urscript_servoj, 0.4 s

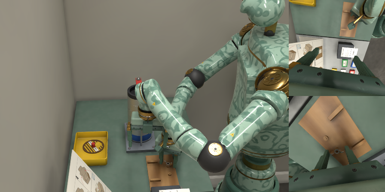R joints 57 -8 -88 65 82 -97 31, 390 97 31, 1 0 -100, 96 -27 0, 50. L joints 65 48 -52 106 127 -139 16, 462 272 269, 0 0 -100, -100 -7 0, 110. Torso joints 371. Base. Camera 372 1229 1043, 9 -85 -52, -99 -11 1
servoj([1.0032, -0.1357, -1.5432, 1.1375, 1.4271, -1.6862, 0.5362]) # right
rq_move(140) # right
servoj([1.1400, 0.8429, -0.9099, 1.8490, 2.2213, -2.4233, 0.2727]) # left
rq_move(0) # left
set_torso([0.371])
set_base([0.000, 0.000, 0.0000])

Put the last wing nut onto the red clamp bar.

servoj([1.0046, -0.1366, -1.5418, 1.1355, 1.4297, -1.6880, 0.5353]) # right
rq_move(255) # right
set_base([0.000, 0.000, -0.0003])
